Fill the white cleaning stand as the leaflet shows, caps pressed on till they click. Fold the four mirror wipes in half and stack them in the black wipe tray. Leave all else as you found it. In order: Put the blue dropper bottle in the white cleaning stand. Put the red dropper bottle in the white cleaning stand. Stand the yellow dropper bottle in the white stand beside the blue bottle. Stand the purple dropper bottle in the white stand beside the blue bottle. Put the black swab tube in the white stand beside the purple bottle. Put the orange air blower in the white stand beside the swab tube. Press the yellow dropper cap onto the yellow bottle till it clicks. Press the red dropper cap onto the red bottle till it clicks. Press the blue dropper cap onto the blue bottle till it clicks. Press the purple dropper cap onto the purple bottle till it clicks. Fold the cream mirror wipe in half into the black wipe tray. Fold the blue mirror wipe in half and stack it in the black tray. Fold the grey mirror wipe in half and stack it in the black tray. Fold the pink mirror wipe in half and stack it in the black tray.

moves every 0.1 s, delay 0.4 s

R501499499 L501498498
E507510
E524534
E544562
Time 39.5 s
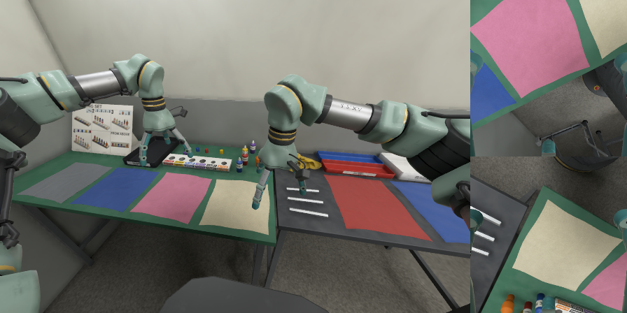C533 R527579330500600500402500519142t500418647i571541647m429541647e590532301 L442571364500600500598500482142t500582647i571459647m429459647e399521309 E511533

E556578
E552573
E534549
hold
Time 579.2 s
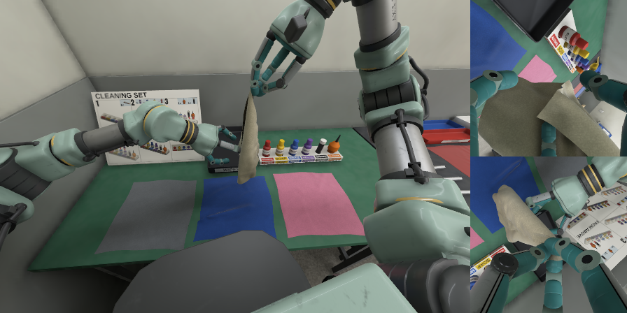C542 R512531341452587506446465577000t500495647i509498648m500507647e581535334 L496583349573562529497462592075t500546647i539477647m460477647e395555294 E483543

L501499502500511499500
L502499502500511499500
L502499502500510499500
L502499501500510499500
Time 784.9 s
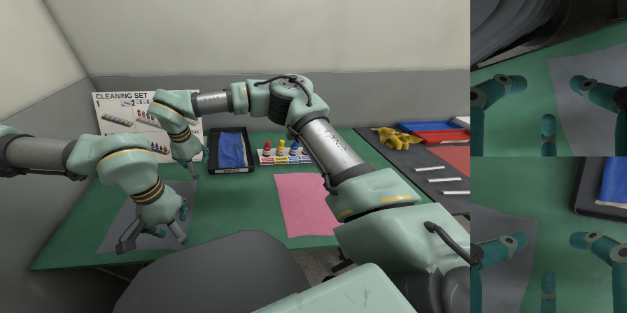C544 R462606343508599512597495476053t500465647i529517647m470517646e526541335 L461608290511599492405508471052t500534647i530482646m470483647e387536281 E483543

hold
hold
hold
hold
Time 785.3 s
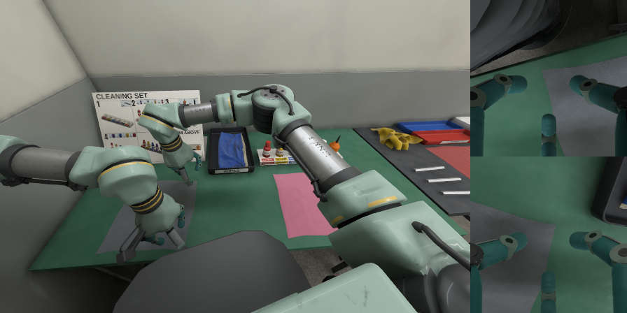C544 R457612342510599511597492478053t500465647i529517647m470517646e521544334 L460612288510599491405507469052t500534647i530482646m470483647e387538281 E483543

R502499500 L502499500
L503499500
hold
hold
hold
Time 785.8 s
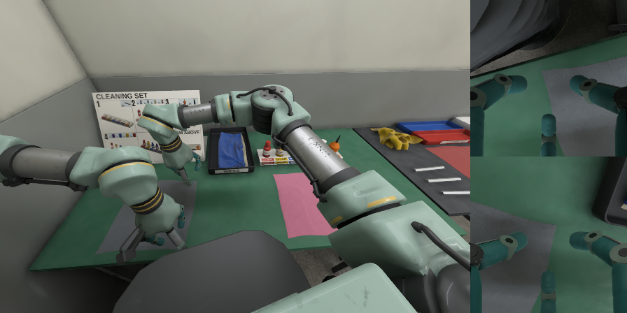C544 R457612342510599511597493478053t500465647i529517647m470517646e521544334 L460612288510599491405507470052t500534647i530482646m470483647e387538281 E483543

hold
R501501499 L501501499
R501504500 L500504499500501500500
R501508500500499500500 L500508499
R500511500 L499511500500502500500
R500514500500498500500 L499514500
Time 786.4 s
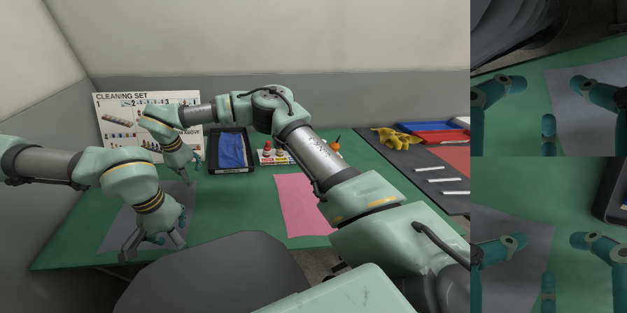C544 R457612342510599511597493478053t500465647i529517647m470517646e521544334 L460612288510599491405507470052t500534647i530482646m470483647e387538281 E483543

R500515500 L499515500500502500500
R500514500500498501500 L499514499
R500512500 L500512500500502500500
R501509500 L500509500
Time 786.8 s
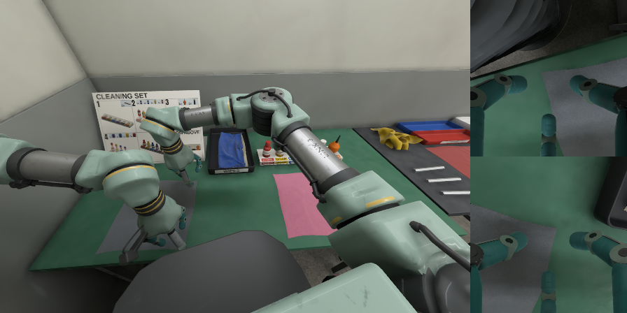C544 R457615342510599511598492479053t500465647i529517647m470517646e521547334 L460615288510599491405507471052t500534647i530482646m470483647e387541282 E483543

R501506500 L501506500
L501503499
hold
hold
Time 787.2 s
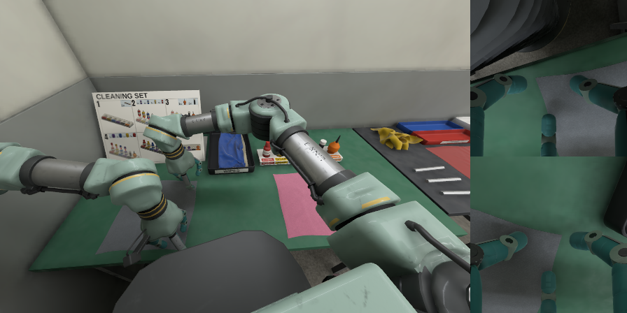C544 R457620343509599511598493481053t500465647i529517647m470517646e521550335 L459620288510599490404507473052t500534647i530482646m470483647e387544282 E483543

hold
R501499499 L501499499
R501500499 L501500500
R501502499 L501502500
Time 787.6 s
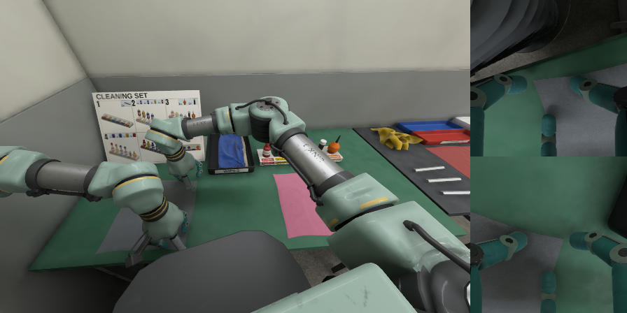C544 R457622343509599511598493481053t500465647i529517647m470517646e521551335 L459622288510599490404507473052t500534647i530482646m470483647e387545282 E483543

R501503499 L501503499
R501504499 L501504499
R501504499 L501504499
R501503499 L501504499
R501503500 L501503499
L500503499
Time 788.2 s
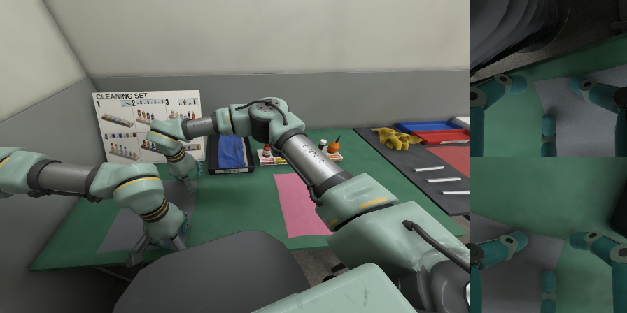C544 R457623343509599511598493481053t500465647i529517647m470517646e521552335 L459623288510599490404507473052t500534647i530482646m470483647e387546282 E483543

R502504500
Re499509501 Lm500499500
hold
Rm501499501 L501503499
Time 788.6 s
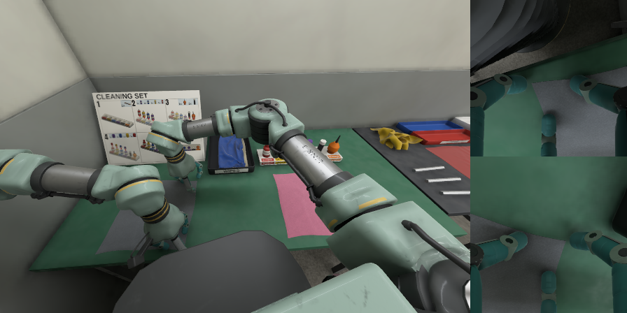C544 R457624343509599511598493481053t500466646i529517647m470517646e521552335 L459624289510599491404507473052t500535647i530482646m471483647e387547283 E483543

hold
Rt500500501
Rt500509501m499500501
Rt500514501m508495502
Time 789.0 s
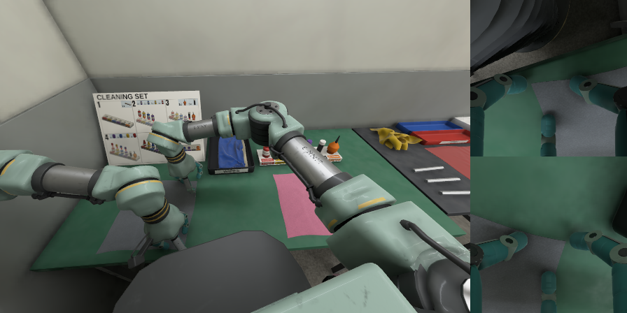C544 R456624343509599511598494481053t500466646i529517647m470518646e521554335 L459624289510599491404507473052t500534646i530482646m471483646e387547283 E483543

Lt500500501
Rt500516499m507494501 Lm499500501
Rt500507498
Rt500499499
Rt500495500
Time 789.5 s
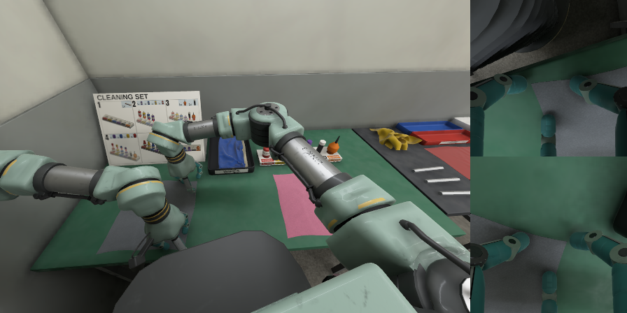C544 R456624343508599511598494481047t500473648i529517647m472518647e521554335 L459625289510599491404507473052t500534646i530482646m471483646e387547283 E483543

Rt500495500
hold
Lm499500500
hold
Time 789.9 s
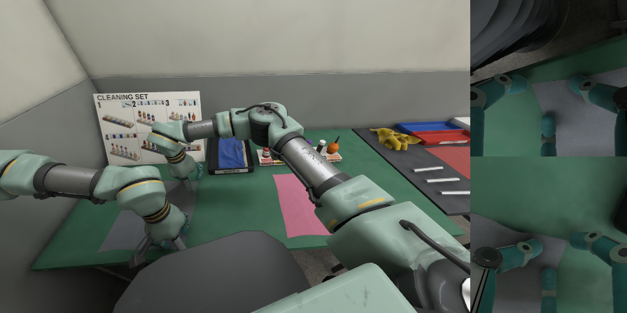C544 R456624343509599510598493481040t500481646i529517647m473516648e520554335 L459625289509599491404507473052t500534647i530482646m471483647e387547284 E483543

hold
Lt500486500m508505501
Lm507504502
hold
Lm507505501
R501505502 Lt500498500m508505501
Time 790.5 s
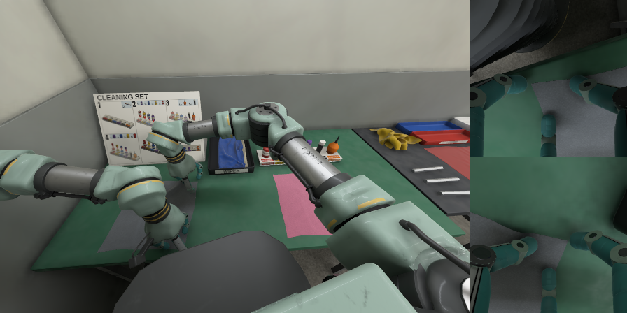C544 R456624343509599509598493481043t500477646i529517647m473516648e520554335 L459625289509599491404506473052t500533647i530482646m471483647e387547284 E483543

hold
hold
hold
hold
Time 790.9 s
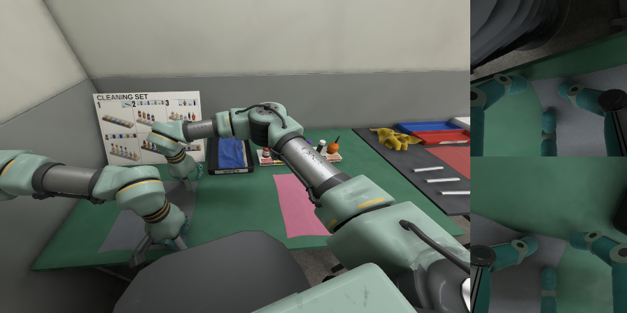C544 R456624343509599509598493481043t500477646i529517647m473516648e520554335 L459624290510599492404508474040t500520647i530482646m474486649e387547283 E483543

R501504502 L499504496498500501500
R502503502501500501500 L499504495498500502500
R502502502500500502500 L500502495499500502500
R502500502499500502500 L500500495499500503500
R502499502499500502500 L500499495500500503500
R502498501499500502500 L500498496500500503500m506504499
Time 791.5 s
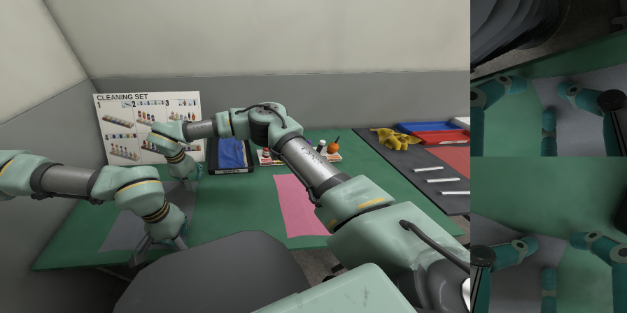C544 R456624343509599509598493481042t500477646i529517647m473516648e520554335 L459624290510599493404508474039t500519647i530482646m475486650e387547283 E483543

R502497500m505497500 L501497497501500502500
R502497499500500502500 L501497499501500502500
Rm502499500 L501497499m501501500
R501498499500500501500 L501498499
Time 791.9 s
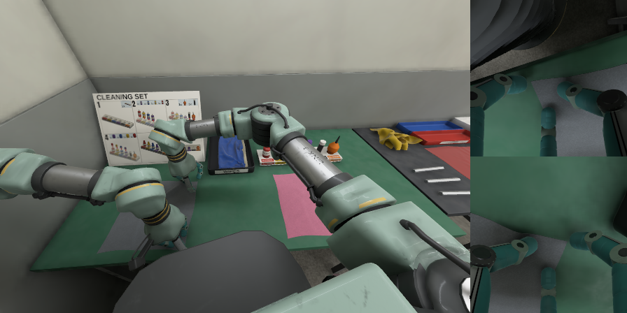C544 R457624343507600507598494482041t500477646i529517647m475514649e522555335 L459624289507600494404505474035t500519647i530482646m480489649e388546284 E483543

hold
hold
Rt500493500i496497500m497502498 Lt500507500i493505501m495497498
R501499499499500501500t500488500i501500500m492505498 L501500499501500501500t500515500i500500501m488492498
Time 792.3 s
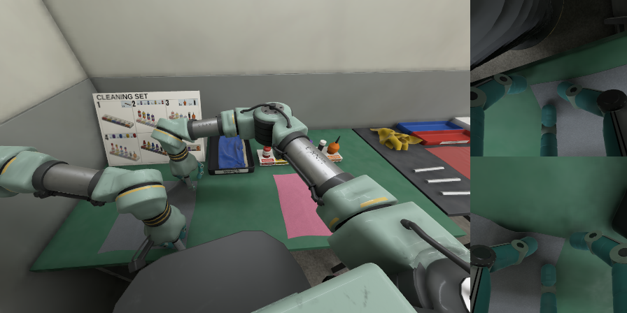C544 R457624343506600507598496482039t500478646i529517647m478512649e524555336 L459623288506600495404504474033t500519647i530482646m482490649e389545284 E483543

R501499499498500502500i501500500 L501500499502500501500i501500500m489493498
R502500499498500502500i502501500 L501500499502500502500
R502500500498500502500 L501500499502500502500
R502501500498500502500 L502500499502500502500e504505503
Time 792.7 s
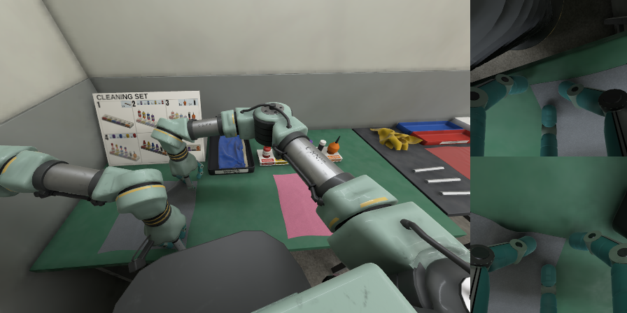C544 R457624343505600506598496482043t500471646i528516647m476514647e524555336 L459623288505600495404504474038t500526647i527485647m478488648e390545284 E483543

L502500499502500502500e501508502
R501500499499500501500 L501500499e501508501
Le500505500
hold
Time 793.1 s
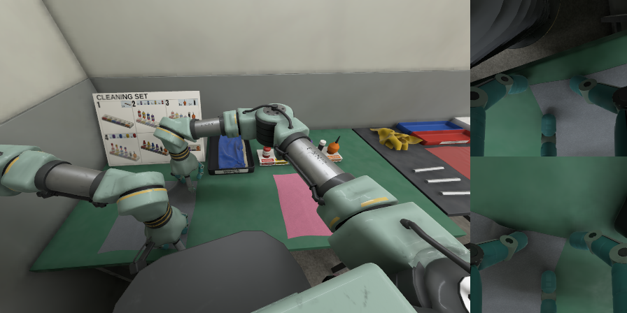C544 R457624343503600504598498482053t500466646i530517647m470517647e525556336 L459624288503600497404502474052t500534647i529483647m471483647e391545285 E483543

hold
hold
L501500499
R501500499 L501501499
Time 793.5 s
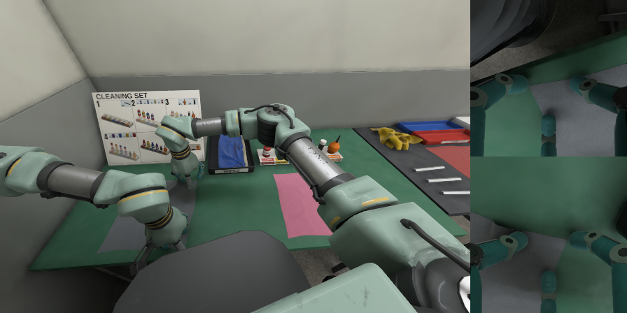C544 R457623343502600503598499482053t500466646i530517647m470517647e526556336 L459623288502600498404501474052t500534647i529483647m471483647e391546286 E483543

R501502499 L501502499
R501503499 L501503499
R501503499 L501503499
R501503499 L501503499
R501504500 Le500508500
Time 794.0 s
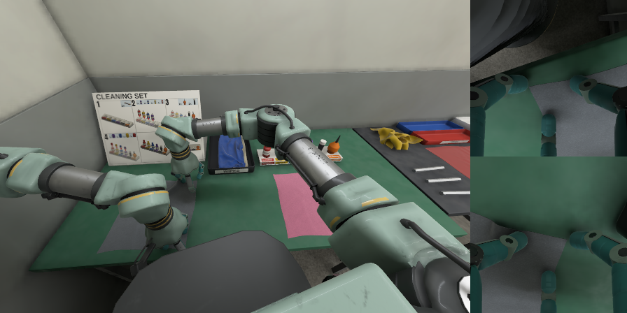C544 R457624343502600503598499482053t500466646i530517647m470517647e526556336 L459624288502600498404502474052t500534647i529483647m471483647e391547286 E483543

L501503499
Rm500500501 Le498510499
Lt500499500
Rt500500501 Lm500499501
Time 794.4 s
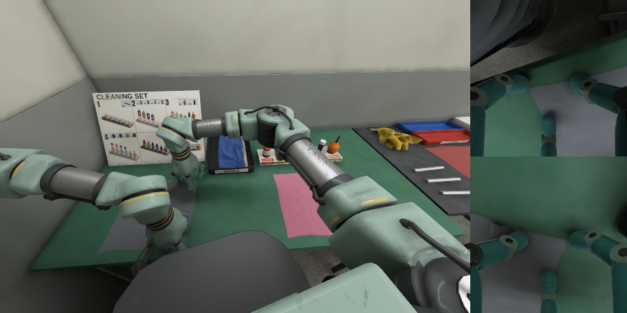C544 R457624343502600503598499482053t500466646i530517647m470517646e526557337 L459625288502600499404501474052t500535647i529483647m471483646e391547286 E483543

hold
R501504499
Rt500510500 Lm499498501
Rt500513500m500499501
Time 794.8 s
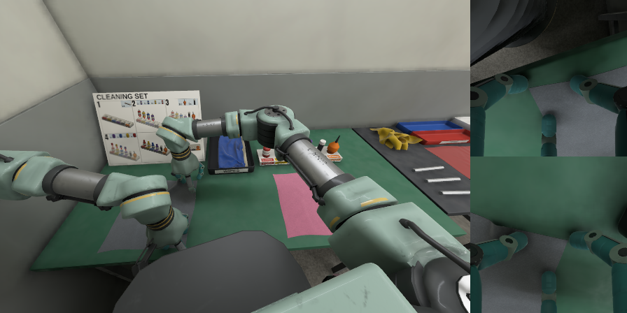C544 R457624343502600502598499482052t500466647i530517647m470518646e526557337 L459625289502600499404501474052t500535647i529483647m471484646e391549287 E483543

hold
Lt500499500
Lt500499500
hold
hold
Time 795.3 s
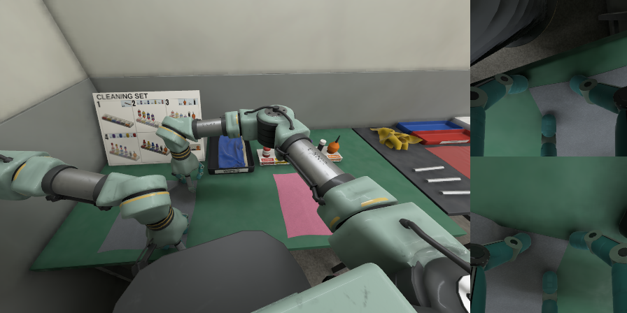C544 R456624343501600503598500482049t500472648i530517647m471519647e526557337 L459625289502600499404501474052t500534647i529483647m471483646e391549286 E483543

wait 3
Lt500487500
hold
Lt500486500
L503504500t500484499
Lt500483497
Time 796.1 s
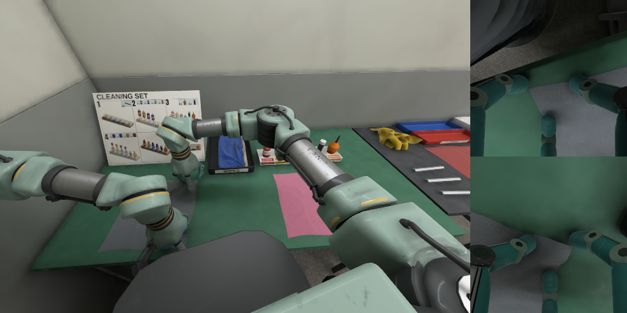C544 R457624343501600503598499482046t500475647i530517647m471519647e526557337 L459624289502600499404501474052t500534647i529483647m471483646e391549286 E483543

Lt500479494
Lt500475490
Lt500488494
R503505499500500499500 Lt500506502
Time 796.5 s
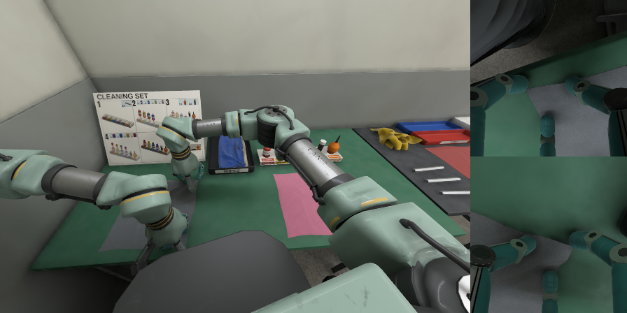C544 R457624343501600503598499482046t500476647i530517647m471519647e526557337 L458624289500600498404500473048t500527649i529483647m470481647e391548287 E483543

Lt500514505
Lt500512505
Lt500507502
hold
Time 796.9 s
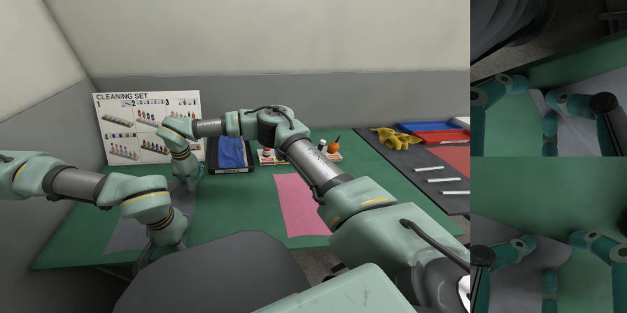C544 R457624343501600503598499482046t500476647i530517647m471519647e526557337 L459625289502600499404502474034t500508642i529483647m471485646e390549286 E483543

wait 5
Rt500512500
hold
Rt500514499
Rt500517496
Rt500519494
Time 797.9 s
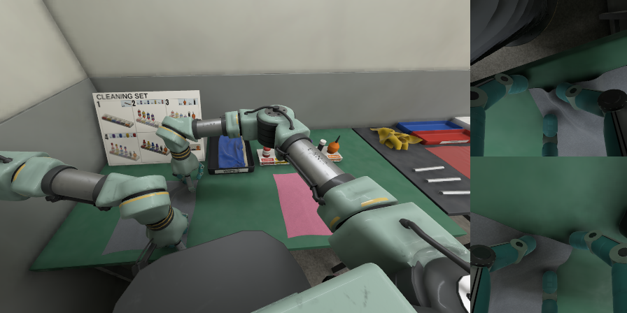C544 R457624343501600502598499482046t500476648i530517647m471519647e526557337 L459625289502600499404502474040t500518645i529483647m471485646e390549286 E483543

R505506499
Rt500503499
Rt500495502
Rt500493502
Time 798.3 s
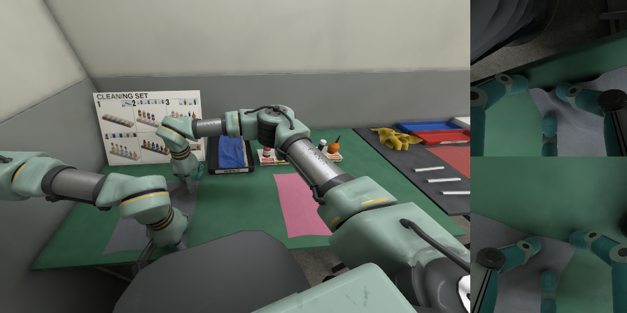C544 R456624343500600503598500482038t500486648i530517647m470517647e526557337 L459625289502600499404502474040t500518645i529483647m471485646e391549286 E483543

hold
hold
hold
Lt500493501
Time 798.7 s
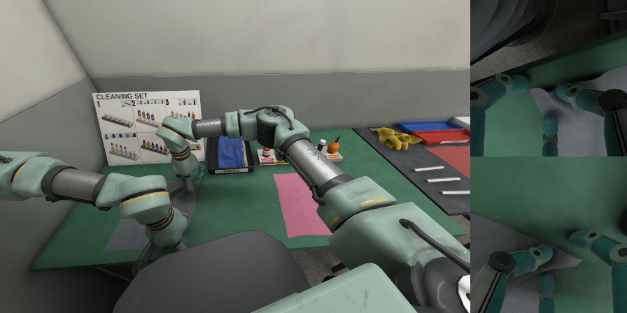C544 R457625343502600502598499482032t500494646i530517647m471513646e525557337 L459625289502600499404502474041t500518646i529483647m471486646e390549286 E483543

Lt500491501
hold
Lt500488499
Lt500487498
Lt500486497
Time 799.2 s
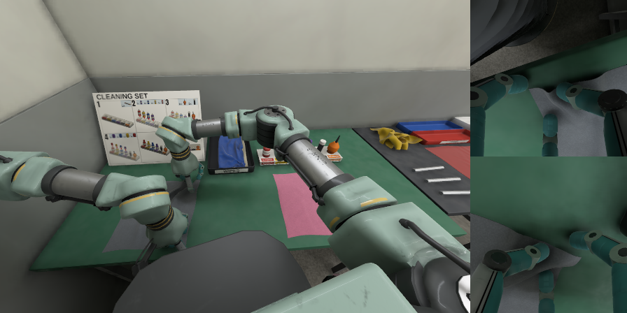C544 R457625343502600502598498482034t500492646i530517647m471513646e525557337 L459625289502600499404502473040t500516647i529483647m471485646e390549286 E483543

Lt500486494
Lt500496497
Lt500507501
Lt500510503
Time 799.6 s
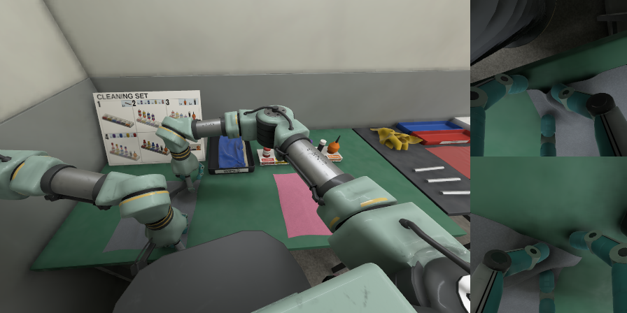C544 R457625343502600502598498482034t500492646i530517647m471514646e526557337 L459624289501600499404501474035t500508648i529483647m470483647e391549286 E483543

Lt500508502
hold
hold
hold
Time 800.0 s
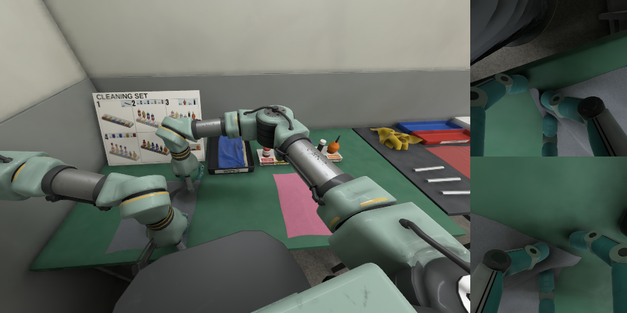C544 R457625343502600502598498482034t500492646i530517647m471514646e525557337 L459625289502600500404502474031t500504645i529483647m471485646e390549286 E483543

Lt500502501
hold
Le500507500
hold
Le497511499
R502502500 Le498513499
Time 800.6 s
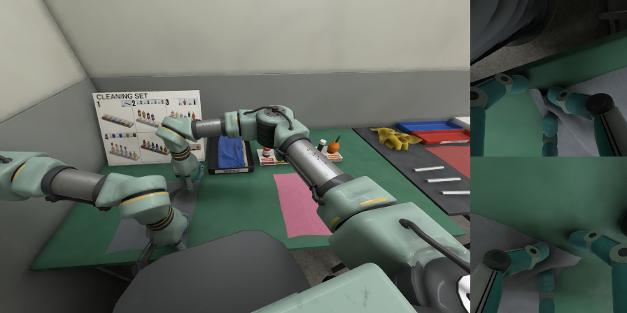C544 R457625343502600502598498482034t500492646i530517647m471514646e525557337 L459625289502600500404502474034t500508646i529483647m471485646e390549286 E483543

L500501498
R502502500502500499500 L500501498498501500500e498514498
Le497510498
hold
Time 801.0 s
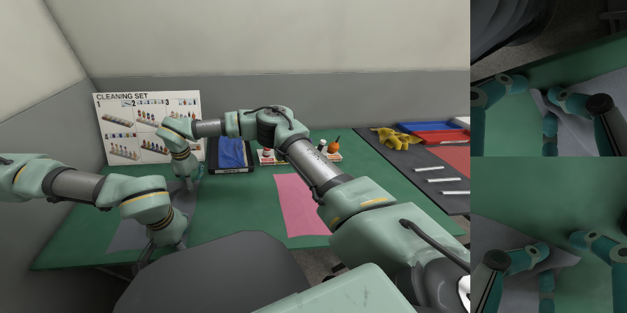C544 R457625343502600502598498482034t500492646i530517647m471514646e525557337 L459625289502600500404502474034t500508646i529483647m471485646e390551286 E483543

L501502499499500500500
hold
hold
Rm508499502
